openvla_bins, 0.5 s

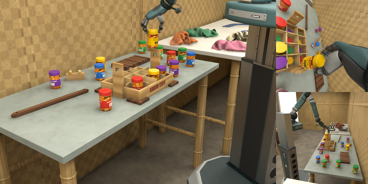R 76 -311 1581, -1 74 67, -100 3 -5, 47, tips 15 15 124, 21 78 125, 4 77 125. Base. Camera 572, -1 -93 -37

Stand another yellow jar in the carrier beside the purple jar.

121 182 144 127 124 127 85 128 128 128 128 128 128 128 128 128 128 128 128
